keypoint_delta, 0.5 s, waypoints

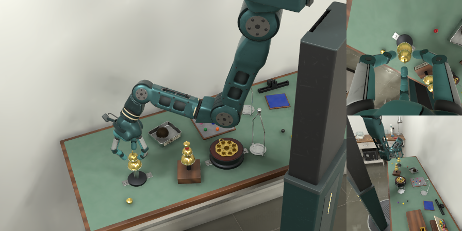R -234 1225 1251, 0 100 0, 89 0 45, 43, tips 0 -29 152, 27 15 152, -25 15 152. Base. Camera 2179, -5 65 76, 100 8 0

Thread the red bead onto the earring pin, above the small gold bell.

R508453546497500499505499502t500499500i500500500m499500500 B500500500
